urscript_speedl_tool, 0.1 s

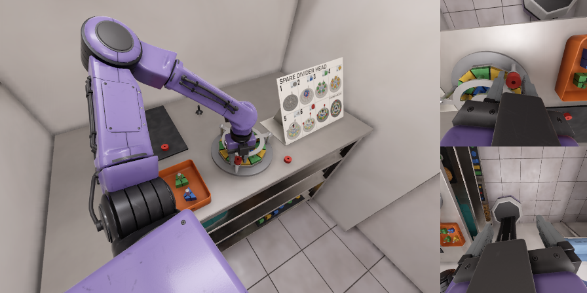R 371 244 -4, 0 100 0, 62 0 -79, 94. L 66 537 417, 0 100 0, -97 0 -23, 39. Base. Head 52 48. Camera 629, 0 74 67, 100 0 0

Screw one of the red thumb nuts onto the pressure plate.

speedl(in_tool([0.000, 0.000, 0.000, 0.00, 0.00, 0.00]), a=5) # right
rq_move(0) # right
speedl(in_tool([0.000, 0.000, 0.000, 0.00, 0.00, -1.57]), a=5) # left
rq_move(131) # left
set_base([0.000, 0.000, 0.00])
set_head([0.00, 0.00])
